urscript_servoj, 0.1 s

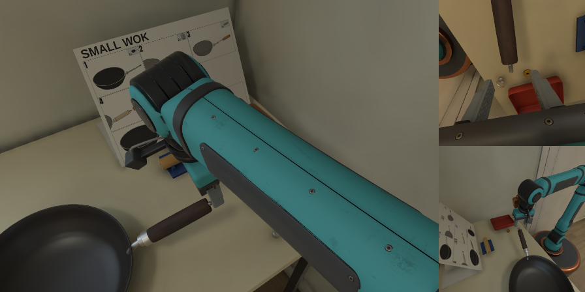R joints -15 -8 106 -12 85 101, 554 82 190, 1 -22 -98, 100 8 -1, 55. Camera 247 205 657, 61 -28 -74, -39 -92 3
servoj([-0.2591, -0.1469, 1.8463, -0.2127, 1.4917, 1.7696])
rq_move(127)

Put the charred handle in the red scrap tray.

servoj([-0.4083, -0.0969, 1.8454, -0.2847, 1.5186, 2.0009])
